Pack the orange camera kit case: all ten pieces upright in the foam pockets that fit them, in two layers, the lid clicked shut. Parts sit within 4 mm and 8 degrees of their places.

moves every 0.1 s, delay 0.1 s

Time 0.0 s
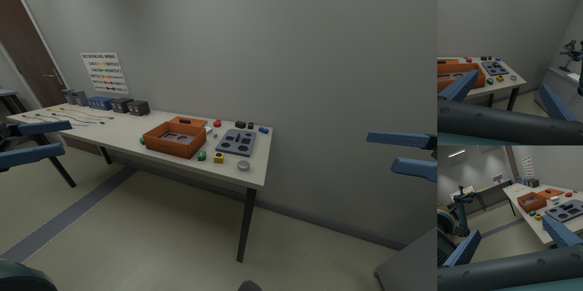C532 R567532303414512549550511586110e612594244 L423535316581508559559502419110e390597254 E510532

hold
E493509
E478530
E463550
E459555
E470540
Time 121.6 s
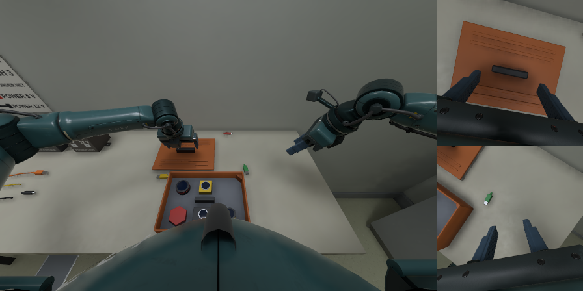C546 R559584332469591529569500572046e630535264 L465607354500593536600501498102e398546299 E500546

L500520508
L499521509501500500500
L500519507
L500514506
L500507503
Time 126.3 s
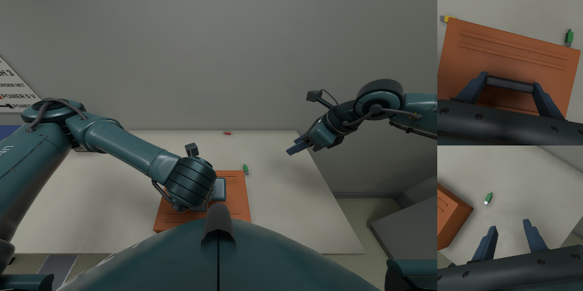C546 R559584332469591529569500572046e630535264 L490599299501593537600500498080e421545310 E500546

L500510499
L500512499
L500514499
L500500501500500500500
L501499500498500500500
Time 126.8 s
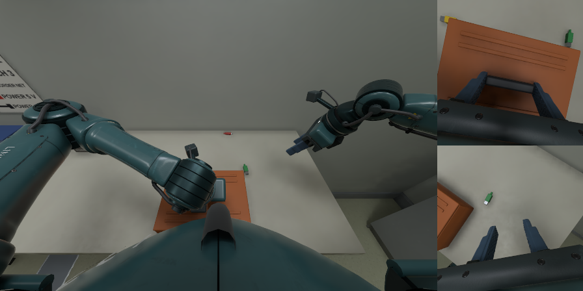C546 R559584332469591529569500572046e630535265 L490600300500592539600500498080e421546311 E500546

hold
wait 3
L501499499
hold
hold
L501498499
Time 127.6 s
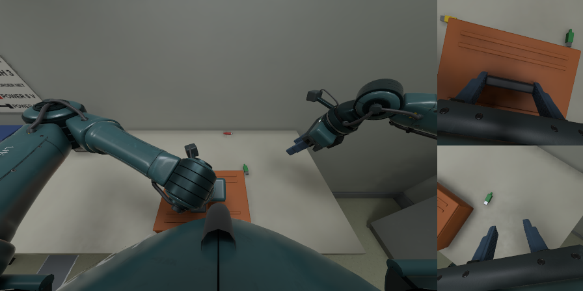C546 R559584332469591529569500572046e630535264 L490599299500593538600500498080e421546310 E500546

hold
hold
L500499500500500500500
hold
hold
hold
L500500500500500500524
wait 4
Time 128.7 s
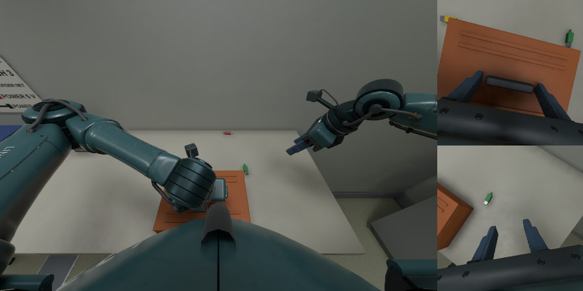C546 R559584332469591529569500572046e630535264 L490599299500593538600500498098e421546310 E500546

hold
L500496500
L501485499498500500500
L499475505
L493470521
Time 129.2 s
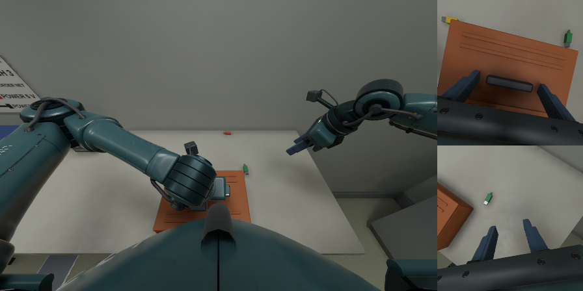C546 R559584332469591529569500572046e630535264 L490595299500593536600500498104e420542310 E500546

L485470533
L473473538
L461475535
L451475526501501499500
L449476517
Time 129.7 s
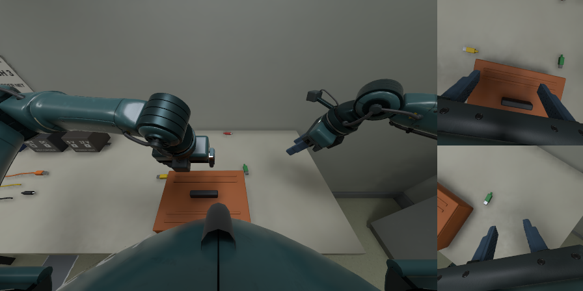C546 R559584332469591529569500572046e630535264 L476580316500593536600501498104e397535299 E500546

L452479511
L459482508
L470487505e477495474
L481492503e486495483
L491496502
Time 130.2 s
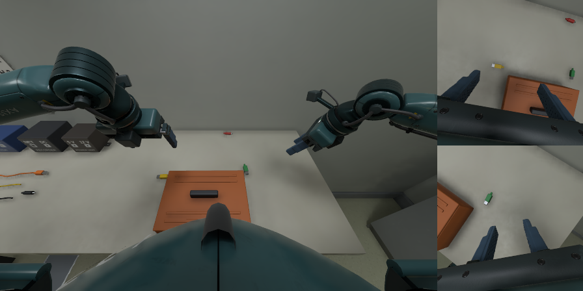C546 R559584332469591529569500573046e630535264 L455570321501593536600500497104e382533284 E500546

hold
hold
hold
hold
hold
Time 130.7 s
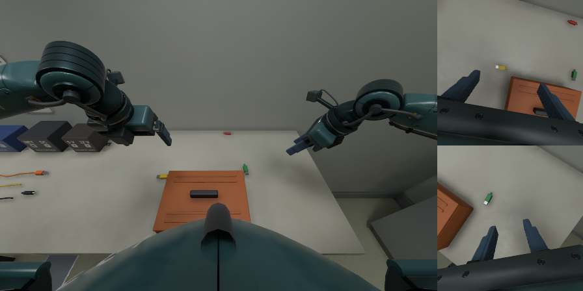C546 R559584332469591529569500572046e630535264 L453570322500593536600501498104e380532282 E500546

hold
hold
hold
hold
hold
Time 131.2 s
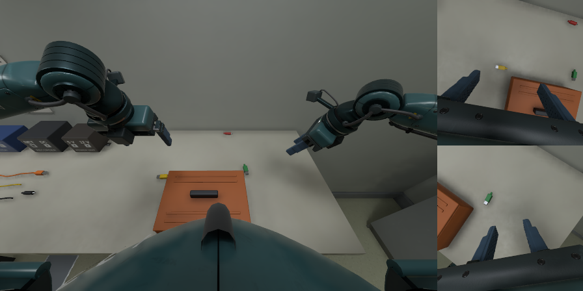C546 R559584332469591529569500572046e630535264 L453570322500593536600501498104e380532282 E500546

done
